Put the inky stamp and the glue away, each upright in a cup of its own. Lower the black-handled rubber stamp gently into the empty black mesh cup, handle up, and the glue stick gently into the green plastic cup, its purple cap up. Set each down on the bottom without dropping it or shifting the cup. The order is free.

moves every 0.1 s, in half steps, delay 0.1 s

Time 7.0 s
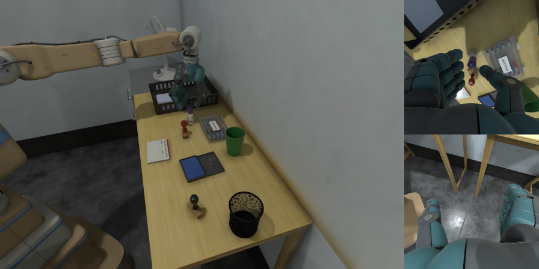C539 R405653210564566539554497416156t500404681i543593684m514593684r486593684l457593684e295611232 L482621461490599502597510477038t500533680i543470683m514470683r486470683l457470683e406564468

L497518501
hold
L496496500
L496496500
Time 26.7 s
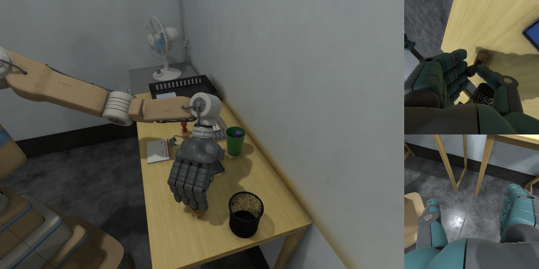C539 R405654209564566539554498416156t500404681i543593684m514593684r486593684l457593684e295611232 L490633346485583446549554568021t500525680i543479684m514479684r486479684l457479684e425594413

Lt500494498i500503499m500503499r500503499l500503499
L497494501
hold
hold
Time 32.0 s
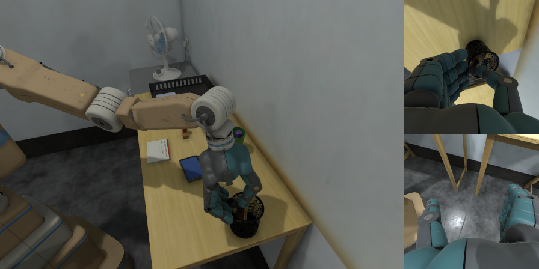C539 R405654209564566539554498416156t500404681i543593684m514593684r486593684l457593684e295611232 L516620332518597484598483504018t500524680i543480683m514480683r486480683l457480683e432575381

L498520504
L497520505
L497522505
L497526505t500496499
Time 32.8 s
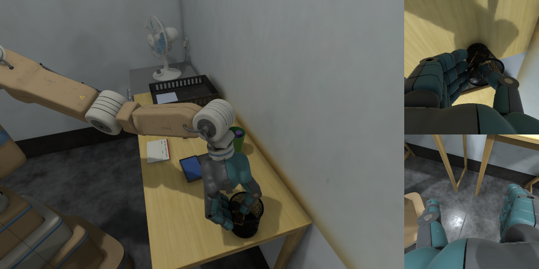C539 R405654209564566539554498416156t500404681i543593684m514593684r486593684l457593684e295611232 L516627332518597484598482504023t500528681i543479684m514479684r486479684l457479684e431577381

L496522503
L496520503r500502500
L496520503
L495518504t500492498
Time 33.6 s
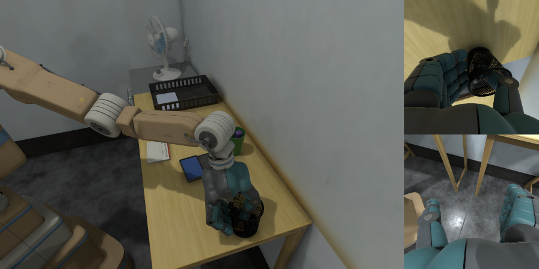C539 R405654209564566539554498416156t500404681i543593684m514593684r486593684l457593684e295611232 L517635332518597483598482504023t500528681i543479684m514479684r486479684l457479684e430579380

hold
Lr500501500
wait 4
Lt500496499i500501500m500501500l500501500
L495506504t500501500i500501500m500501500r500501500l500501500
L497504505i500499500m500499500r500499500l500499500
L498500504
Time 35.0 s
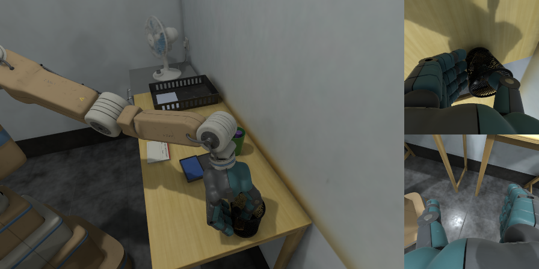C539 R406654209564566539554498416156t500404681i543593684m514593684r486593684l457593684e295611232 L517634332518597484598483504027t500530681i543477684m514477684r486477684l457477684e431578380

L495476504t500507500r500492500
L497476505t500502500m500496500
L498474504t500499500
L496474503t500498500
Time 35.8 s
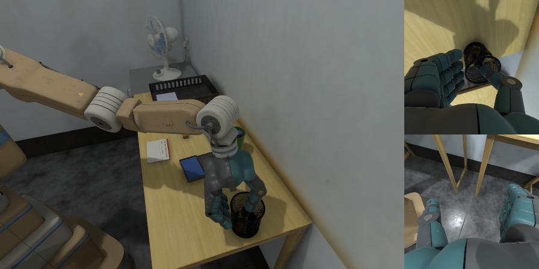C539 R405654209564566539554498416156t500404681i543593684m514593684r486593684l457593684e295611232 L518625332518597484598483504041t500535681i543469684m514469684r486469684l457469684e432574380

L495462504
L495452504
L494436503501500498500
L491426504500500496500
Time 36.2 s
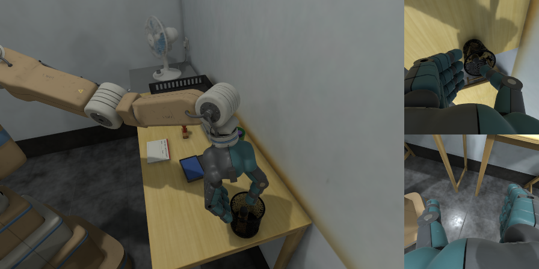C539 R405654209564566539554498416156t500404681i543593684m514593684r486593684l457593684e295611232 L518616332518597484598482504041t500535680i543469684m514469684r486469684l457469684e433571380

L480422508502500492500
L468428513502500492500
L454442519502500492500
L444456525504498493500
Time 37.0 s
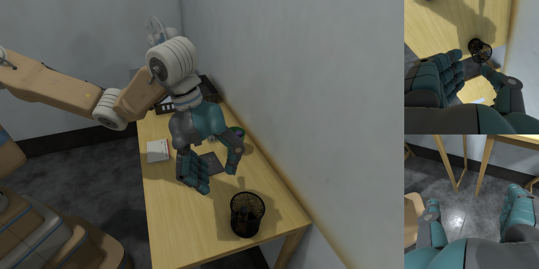C539 R405654209564566539554498416156t500404681i543593684m514593684r486593684l457593684e295611232 L504595338529595486596472505041t500535680i543469684m514469684r486469684l457469684e432579388

hold
hold
hold
hold
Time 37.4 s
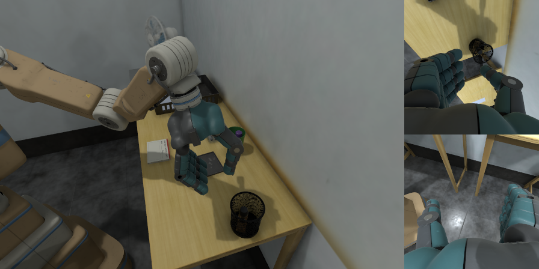C539 R405654209564566539554498416156t500404681i543593684m514593684r486593684l457593684e295611232 L504595338527595486596473505041t500535680i543469684m514469684r486469684l457469684e432579389

hold
hold
hold
hold
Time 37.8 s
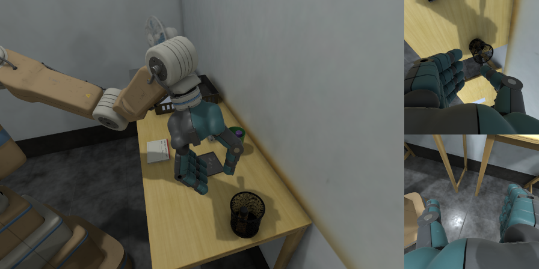C539 R405654209564566539554498416156t500404681i543593684m514593684r486593684l457593684e295611232 L504595338527595486596473505041t500535680i543469684m514469684r486469684l457469684e432579389

hold
hold
hold
hold
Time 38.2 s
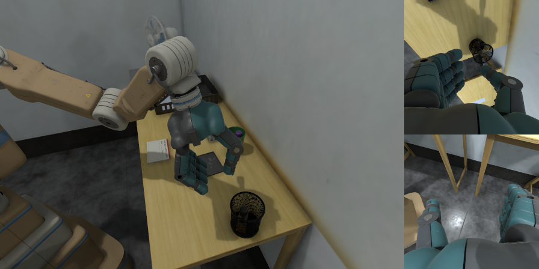C539 R405654209564566539554498416156t500404681i543593684m514593684r486593684l457593684e295611232 L504595338527595486596473505041t500535680i543469684m514469684r486469684l457469684e432579389

done
